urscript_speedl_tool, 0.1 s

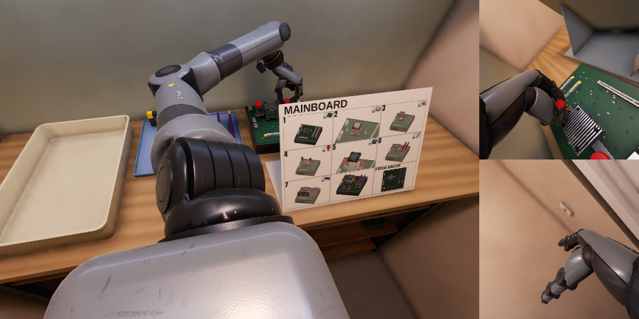R 511 175 -279, 66 4 75, 75 -8 -65, 96, tips 17 -13 122, 29 106 123, 6 107 125, -18 107 121. L 168 460 679, 0 100 0, -100 0 9, 16, tips 17 -30 124, 25 -62 125, 6 -63 124, -14 -42 56. Head 79 49. Camera 580, 0 75 66, 100 0 0

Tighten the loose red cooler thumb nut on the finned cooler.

speedl(in_tool([0.000, 0.000, 0.000, 0.00, 0.00, 0.00]), a=5) # right
rq_move(0) # right
set_thumb([0.000, 0.000, 0.000]) # right
set_index([0.000, 0.000, 0.000]) # right
set_middle([0.000, 0.000, 0.000]) # right
set_ring([0.000, 0.000, 0.000]) # right
speedl(in_tool([0.000, -0.001, 0.000, 0.00, -0.02, 0.87]), a=5) # left
rq_move(252) # left
set_thumb([-0.007, 0.076, 0.028]) # left
set_index([0.005, -0.047, 0.015]) # left
set_middle([0.000, -0.025, 0.009]) # left
set_ring([0.000, 0.000, 0.000]) # left
set_head([0.00, 0.00])
